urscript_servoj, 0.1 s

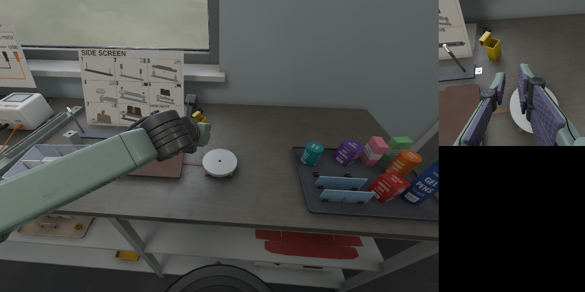R joints -94 103 72 144 109 53 -55, 676 51 150, 79 -15 -60, -19 -98 0, 19. Torso joints 555. Base. Head 0 44. Camera 238 0 509, 72 0 -69, 0 -100 0
servoj([-1.6445, 1.7921, 1.2539, 2.5105, 1.9042, 0.9210, -0.9600])
rq_move(215)
set_torso([0.555])
set_base([0.000, 0.000, 0.0000])
set_head([0.0008, 0.7664])

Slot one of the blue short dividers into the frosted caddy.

servoj([-1.6046, 1.7721, 1.2467, 2.5096, 1.8163, 0.8539, -0.8227])
set_base([0.000, 0.000, -0.0001])
